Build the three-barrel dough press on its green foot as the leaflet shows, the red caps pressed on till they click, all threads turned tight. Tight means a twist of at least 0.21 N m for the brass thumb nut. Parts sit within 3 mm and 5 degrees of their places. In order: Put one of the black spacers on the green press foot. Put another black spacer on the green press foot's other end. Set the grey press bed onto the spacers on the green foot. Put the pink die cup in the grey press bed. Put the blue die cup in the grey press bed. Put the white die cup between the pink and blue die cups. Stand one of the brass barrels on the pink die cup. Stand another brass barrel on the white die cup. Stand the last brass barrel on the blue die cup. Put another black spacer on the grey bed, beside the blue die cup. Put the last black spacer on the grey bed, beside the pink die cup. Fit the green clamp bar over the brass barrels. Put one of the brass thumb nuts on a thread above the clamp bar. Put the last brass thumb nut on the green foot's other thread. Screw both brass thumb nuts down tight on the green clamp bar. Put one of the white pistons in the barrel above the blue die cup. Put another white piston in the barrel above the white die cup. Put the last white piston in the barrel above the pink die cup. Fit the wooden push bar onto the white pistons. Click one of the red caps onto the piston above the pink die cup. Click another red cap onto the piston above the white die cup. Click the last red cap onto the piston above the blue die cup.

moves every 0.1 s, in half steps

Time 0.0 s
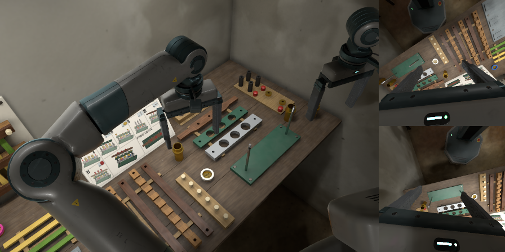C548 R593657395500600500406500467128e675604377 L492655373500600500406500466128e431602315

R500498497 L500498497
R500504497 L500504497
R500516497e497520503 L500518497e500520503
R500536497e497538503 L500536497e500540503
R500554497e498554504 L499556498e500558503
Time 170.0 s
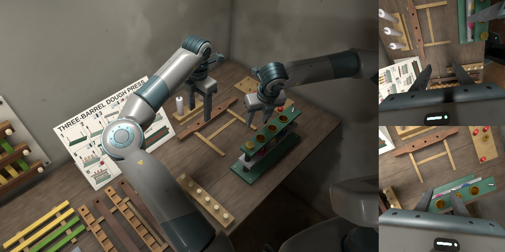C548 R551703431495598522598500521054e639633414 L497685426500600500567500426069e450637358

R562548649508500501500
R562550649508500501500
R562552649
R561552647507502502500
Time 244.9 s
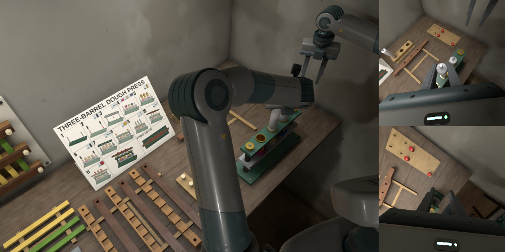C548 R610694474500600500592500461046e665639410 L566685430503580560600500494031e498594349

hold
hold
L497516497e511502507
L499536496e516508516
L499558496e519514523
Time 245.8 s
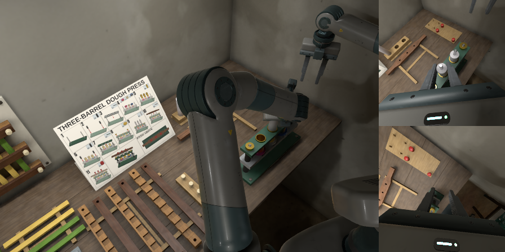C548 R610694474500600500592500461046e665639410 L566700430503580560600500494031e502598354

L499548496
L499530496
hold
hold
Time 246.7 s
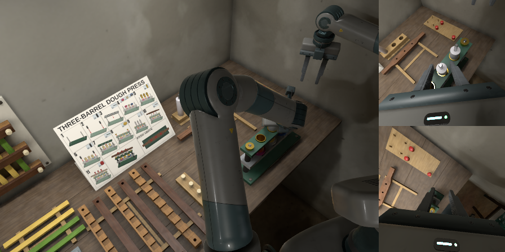C548 R610694474500600500592500461046e665639410 L566705430504580560600500494054e503601357

L497492497
L499464496
L497434497
L493418501
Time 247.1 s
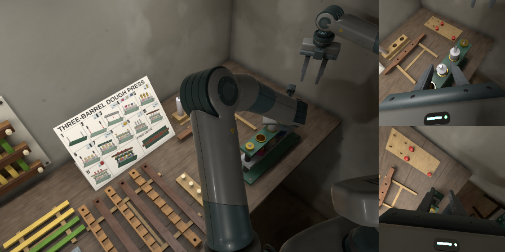C548 R610694474500600500592500461046e665638410 L566702430503579561600500494054e503599355

L484418506
L461432522497500500500e456492479
L433448541
L398472562494500500500
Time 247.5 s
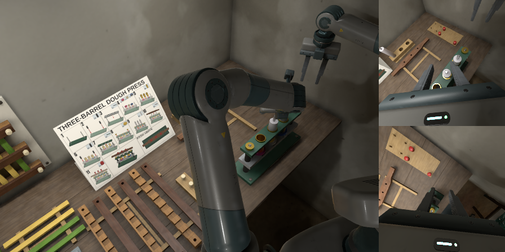C548 R610694474500600500592500461046e665639410 L562690433503580560600500494054e496596350

L372488578494500500500
L355504588493500501500
L350514592
L349522590494500502500e413572526
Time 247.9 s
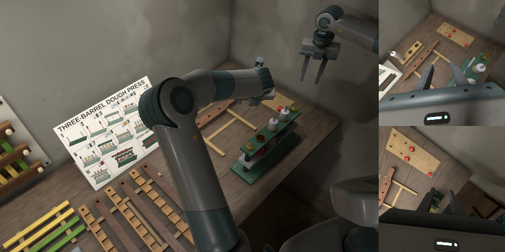C548 R610694474500600500592500461046e665639410 L541690446504582557600500494054e480604353

L350526589494498502500e422574526
L352528591494498502500e431580529
L352532591494500500500e438584531
L350534589494500500500e445588533
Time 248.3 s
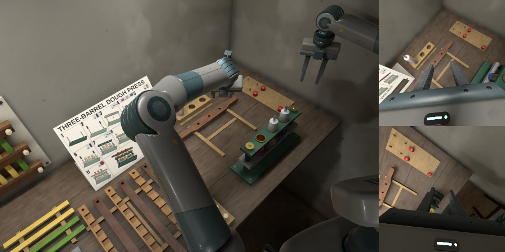C548 R610694474500600500592500461046e666639410 L517694461503585553600500494054e468616357

L350536589496500501500
L353540589496500501500
L355546588496500501500
L364556583496500501500
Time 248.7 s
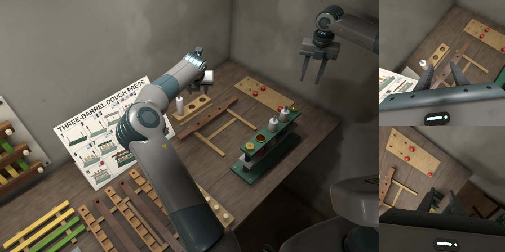C548 R610693474500600500592500461046e666638410 L494701476503586550600500494054e461631362

L374566574496498501500
L404568557
L436564538
L467544520501500502500
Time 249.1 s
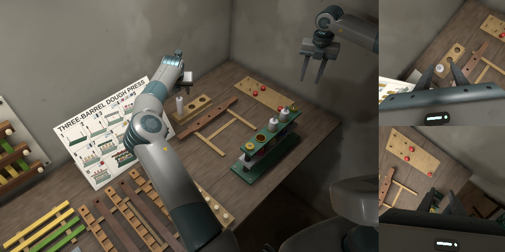C548 R610694474500600500592500461046e666638410 L476712486503588548600499495054e461645369

hold
hold
hold
hold
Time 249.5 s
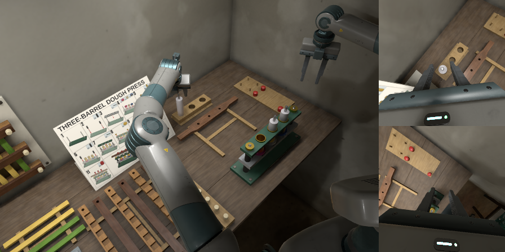C548 R610693474500600500592500461046e666638410 L474715487503588548600500494054e461648370

hold
hold
hold
L502498496
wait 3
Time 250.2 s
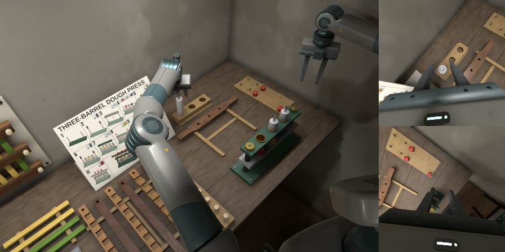C548 R610694474500600500592500461046e666638410 L475715487503588548600500494054e461648370

L500518497
L500540497
L500558497
L500558497
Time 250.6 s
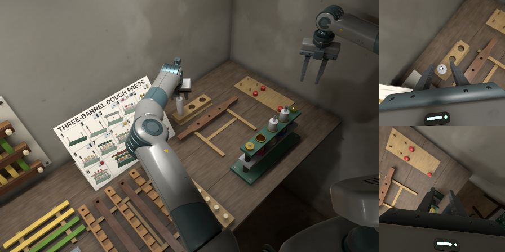C548 R610694474500600500592500461046e666638410 L475721488503588548600500495054e461650370

L500540497500500500500
hold
hold
hold
hold
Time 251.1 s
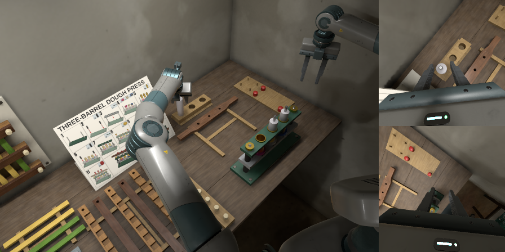C548 R610693474500600500592500461046e666638410 L475725487503588548600500495054e460652371

L500500497500500500460
L500500497500500500460
L500498497500500500464
hold
L500496497
L500490497
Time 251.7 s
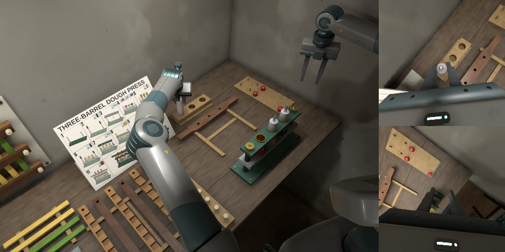C548 R610694474500600500592500461046e666638410 L475725487502588548600500495031e460653371

L499464496
L500434497
L500410494
L505406491
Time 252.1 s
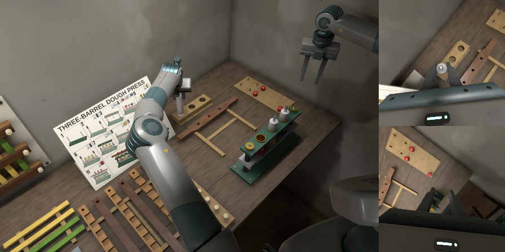C548 R610694474500600500592500461046e666638410 L475718487503588548600500495031e461649370

L522416476e508452488
L545430457e501440476
L576436429e493420461
L599438406
